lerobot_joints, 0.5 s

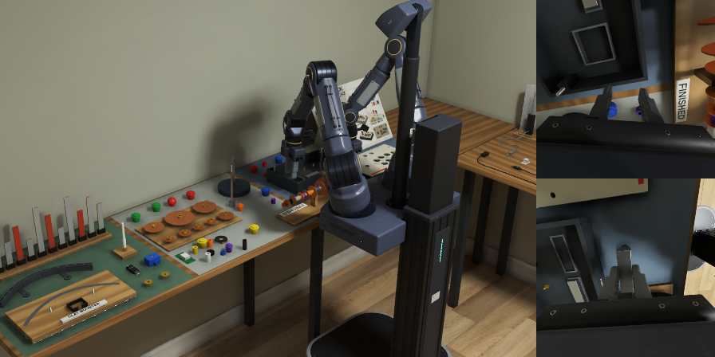R joints -5 31 3 125 -42 33 -44, 362 -168 83, 0 0 -100, -100 4 0, 20. L joints -42 51 -26 99 -4 41 99, 454 53 90, 2 7 -100, -96 28 0, 40. Torso joints 539. Base. Camera -1454 1953 1372, 66 -61 -44, -68 -73 0
{"right_j1.pos": -4.7, "right_j2.pos": 31.3, "right_j3.pos": 2.9, "right_j4.pos": 124.9, "right_j5.pos": -41.7, "right_j6.pos": 33.4, "right_j7.pos": -43.7, "right_grip.pos": 18, "left_j1.pos": -41.6, "left_j2.pos": 51.2, "left_j3.pos": -26.2, "left_j4.pos": 99.1, "left_j5.pos": -3.9, "left_j6.pos": 41.4, "left_j7.pos": 99.4, "left_grip.pos": 36, "t1.pos": 539.3, "forward.pos": 0.0, "left.pos": 0.0, "turn_left.pos": 0.0}

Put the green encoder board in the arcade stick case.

{"right_j1.pos": 2.4, "right_j2.pos": 41.8, "right_j3.pos": 6.2, "right_j4.pos": 102.6, "right_j5.pos": -37.1, "right_j6.pos": 42.4, "right_j7.pos": -58.4, "right_grip.pos": 14, "left_j1.pos": -33.9, "left_j2.pos": 39.9, "left_j3.pos": -31.2, "left_j4.pos": 113.4, "left_j5.pos": -16.3, "left_j6.pos": 31.8, "left_j7.pos": 80.3, "left_grip.pos": 36, "t1.pos": 539.4, "forward.pos": 0.0, "left.pos": 0.0, "turn_left.pos": 0.0}
